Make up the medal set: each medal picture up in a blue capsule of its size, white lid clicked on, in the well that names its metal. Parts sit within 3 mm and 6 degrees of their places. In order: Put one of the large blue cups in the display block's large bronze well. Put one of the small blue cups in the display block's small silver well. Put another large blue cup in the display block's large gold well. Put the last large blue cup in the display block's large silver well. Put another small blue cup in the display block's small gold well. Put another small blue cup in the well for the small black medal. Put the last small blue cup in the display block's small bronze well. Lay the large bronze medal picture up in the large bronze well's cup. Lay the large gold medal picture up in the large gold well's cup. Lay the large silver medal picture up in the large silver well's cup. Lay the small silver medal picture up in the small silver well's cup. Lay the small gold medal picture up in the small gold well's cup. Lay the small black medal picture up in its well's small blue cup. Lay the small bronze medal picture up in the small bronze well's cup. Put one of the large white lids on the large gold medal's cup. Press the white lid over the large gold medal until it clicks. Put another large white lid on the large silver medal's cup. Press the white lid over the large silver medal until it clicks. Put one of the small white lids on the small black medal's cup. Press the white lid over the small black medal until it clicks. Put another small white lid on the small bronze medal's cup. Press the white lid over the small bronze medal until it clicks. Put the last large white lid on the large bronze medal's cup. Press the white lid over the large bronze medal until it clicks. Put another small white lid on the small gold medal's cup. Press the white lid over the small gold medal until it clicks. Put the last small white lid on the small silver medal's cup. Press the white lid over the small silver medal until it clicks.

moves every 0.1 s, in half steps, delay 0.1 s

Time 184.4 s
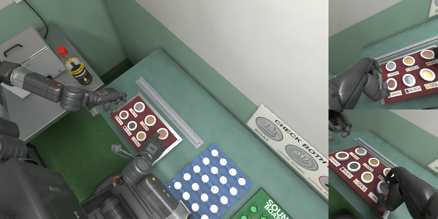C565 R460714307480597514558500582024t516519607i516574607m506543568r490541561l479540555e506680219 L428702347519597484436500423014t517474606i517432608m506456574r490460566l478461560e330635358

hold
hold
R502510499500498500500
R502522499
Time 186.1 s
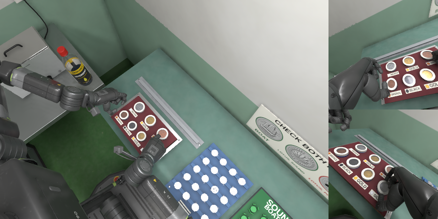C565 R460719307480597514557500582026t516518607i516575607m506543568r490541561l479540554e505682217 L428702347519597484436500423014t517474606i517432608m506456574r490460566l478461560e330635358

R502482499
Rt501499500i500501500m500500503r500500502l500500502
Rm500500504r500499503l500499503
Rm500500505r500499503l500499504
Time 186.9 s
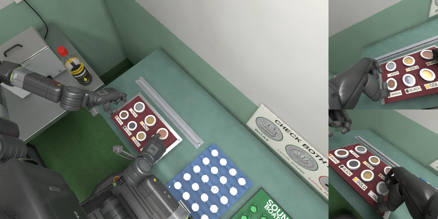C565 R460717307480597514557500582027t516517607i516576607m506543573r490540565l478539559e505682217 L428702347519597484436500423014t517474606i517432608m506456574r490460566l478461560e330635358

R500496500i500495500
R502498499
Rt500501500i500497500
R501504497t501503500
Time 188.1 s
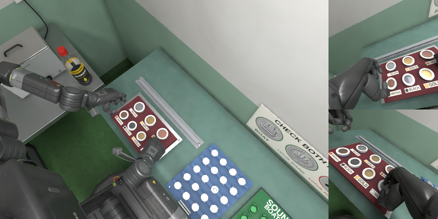C565 R459719306480597515557499582006t518530602i519559603m507543570r490540562l479540556e504683216 L428702346519597485436501423014t517474606i517432608m506456574r490460566l478461560e330635358

R505518502t500499504i499504504e501500502
R509504505497502499500t499494509i498508509m499500500r499500500l501500500e502494505
R509486505t498484517i496519517m500500504r500500502l500500502e505488511
R507470506t498479518i497527518m500500506r500501505e506486513
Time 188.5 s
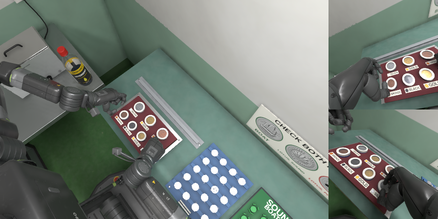C565 R460717306480597515557499582008t518530607i518562608m506543568r490540560l479540555e505681217 L428702346519597485436500423014t517474606i517432608m506456574r490460566l478461560e330635358

R502458499t497474514i498525513m500501506r500501504e508482514
R502438495t497476507i499520505r500501503l500500502e512474517
R503408492t499491501i500505500r500500502e518460521
R506390484t500499500l500500502e523450523
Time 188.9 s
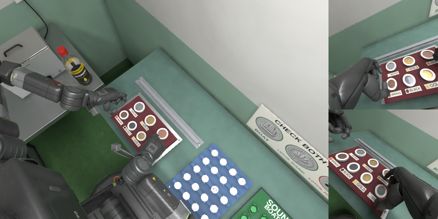C565 R461708307480597514557500582051t515502624i515591624m506544575r490541565l479540557e507676221 L428702347519597484436500423014t517474606i517432608m506456574r490460566l478461560e330635358

R512386477t500503500i500498500e525446517
R519388463t500502500e529444502
R526396449l500499501e530444484
R534414433e533452455
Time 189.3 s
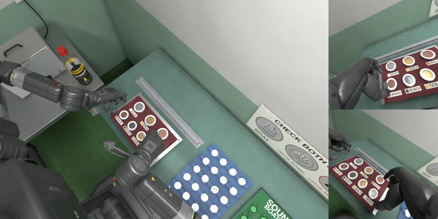C565 R463687302480597514557500582048t515504624i515590624m506544575r490540566l478540559e513666221 L428702347519597484436500423014t517474606i517432608m506456574r490460566l478461560e330635358

R539440424e529464433
R535478430
R527508447l501500500
R516516471
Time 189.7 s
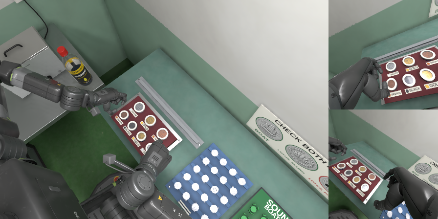C565 R470677288480597515557499582048t515504624i515589624m506544575r490540566l478539560e517662208 L428702347519597485436500423014t517474606i517432608m506456574r490460566l478461560e330635358

hold
hold
R500500500
R499500498
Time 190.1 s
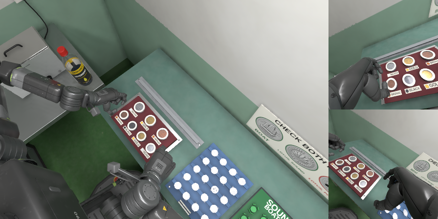C565 R471679286480597514557500582048t515504624i515589624m506544575r490540566l479539560e517662205 L428702347519597485436500423014t517474606i517432608m506456574r490460566l478461560e330635358

L501484497t499506500i499495500
L499462498t499511502i499489500
L494432507t498515508i498485508
L486410517
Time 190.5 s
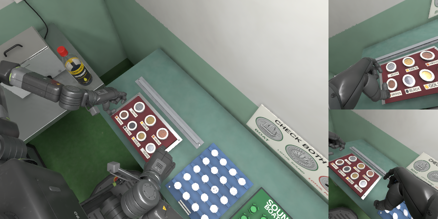C565 R471679286480597514557500582048t515504624i515589624m506544575r490540566l479539560e517663205 L428698347519597484436500423026t516482608i516424609m506456574r490460566l478461560e327634356

L472406532
L457416547t499503502
L452448556
L456486550t500501501
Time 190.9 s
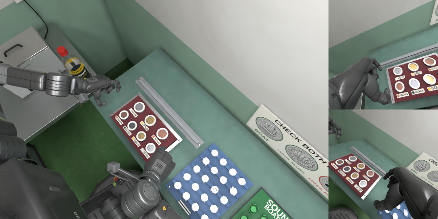C565 R471679286480597514557500582048t515504624i515589624m506544575r490540566l479539560e517663205 L423683352519597485436500423039t515490615i515416616m506456574r490460566l478461560e319634351

L470510535
hold
hold
hold
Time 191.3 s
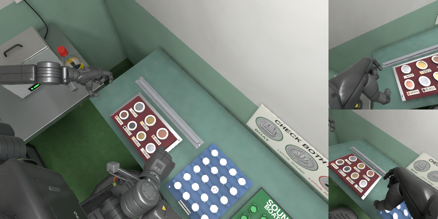C565 R471679286480597514557500582048t515504624i515589624m506544575r490540566l479539560e517663205 L416682360519597484436500423040t515491616i515416616m506456574r490460566l478461560e312636346

hold
hold
L502498499
L503498501
hold
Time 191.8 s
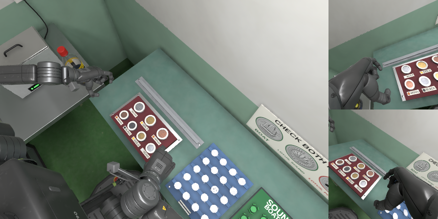C565 R471679286480597514557500582048t515504624i515589624m506544575r490540566l479539560e517663205 L417682360519597484436500423040t515491616i515416616m506456574r490460566l478461560e313636346

hold
hold
hold
hold
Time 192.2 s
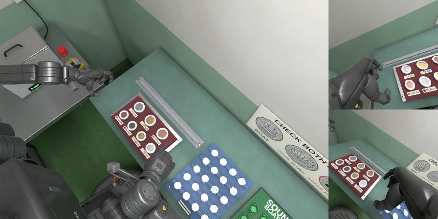C565 R471679286480597514557500582048t515504624i515589624m506544575r490540566l479539560e517663205 L417682360519597484436500423040t515491616i515416616m506456574r490460566l478461560e313636346

hold
hold
hold
hold
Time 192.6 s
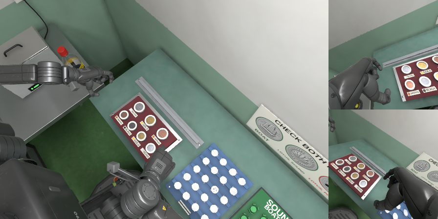C565 R471679286480597514557500582048t515504624i515589624m506544575r490540566l479539560e517663205 L417682360519597484436500423040t515491616i515416616m506456574r490460566l478461560e313636346

done
